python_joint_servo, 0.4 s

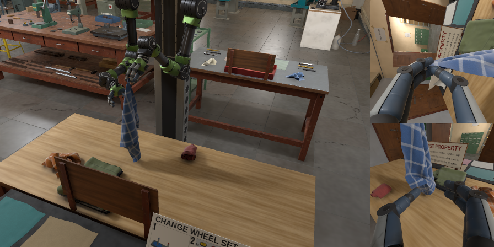R joints 2 -11 100 76 -78 7, 522 -52 1051, 80 55 -24, 59 -81 8, 47, tips 0 -33 145, 12 32 147, -12 32 146. L joints -20 11 126 -11 -103 17, 628 99 1264, 96 4 -26, -26 -5 -96, 0, tips 0 0 143, 12 -6 149, -12 -2 146. Torso joints 788. Base. Camera 1743 806 1832, -80 -29 -53, -36 93 3
right.servo_j([0.041, -0.200, 1.753, 1.333, -1.369, 0.126])
right.gripper.move(0.047)
right.move_thumb(0.000, -0.033, 0.145)
right.move_index(0.012, 0.032, 0.147)
right.move_middle(-0.012, 0.032, 0.146)
left.servo_j([-0.348, 0.192, 2.193, -0.200, -1.802, 0.304])
left.gripper.move(0.000)
left.move_thumb(0.000, 0.000, 0.143)
left.move_index(0.012, -0.006, 0.149)
left.move_middle(-0.012, -0.002, 0.146)
torso.move(0.788)
base.move(0.000, 0.000, 0.000)

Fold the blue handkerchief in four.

right.servo_j([-0.054, -0.219, 1.726, 1.305, -1.171, 0.038])
right.gripper.move(0.050)
right.move_thumb(0.000, -0.034, 0.145)
right.move_index(0.012, 0.033, 0.147)
right.move_middle(-0.012, 0.033, 0.147)
left.servo_j([-0.481, 0.220, 2.093, -0.462, -1.737, 0.570])
left.move_thumb(0.000, -0.024, 0.127)
left.move_index(0.012, 0.021, 0.133)
left.move_middle(-0.012, 0.019, 0.134)
